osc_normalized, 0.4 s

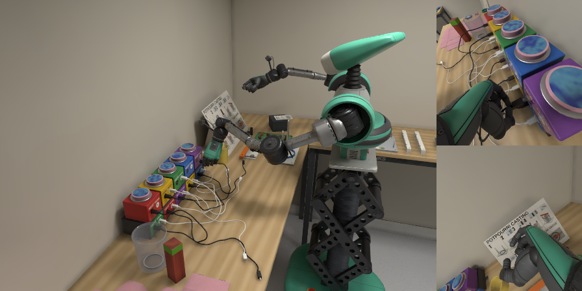R 552 -242 361, 51 72 -47, 76 -63 -16, 16, tips 17 25 107, 17 69 108, 7 44 74, -10 40 66, -21 39 60. L 634 159 99, 31 -25 -92, -2 -97 26, 0, tips 16 -38 106, 19 -53 108, 7 -45 63, -10 -43 57, -22 -42 51. Base. Camera 49 1494 895, 33 -84 -43, -94 -35 -4

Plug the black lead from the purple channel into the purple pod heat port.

[0.000, 0.000, 0.000, 0.000, 0.000, 0.000, 0.67, 0.000, 0.000, 0.000, 0.000, 0.000, 0.000, 0.000, 0.000, 0.000, 0.000, 0.000, 0.000, 0.000, 0.000, 0.000, 0.061, -0.002, -0.003, 0.000, 0.000, 0.000, 1.00, 0.000, 0.000, 0.000, 0.000, 0.000, 0.000, 0.000, 0.000, 0.000, 0.000, 0.000, 0.000, 0.000, 0.000, 0.000, 0.000, 0.000, 0.000]
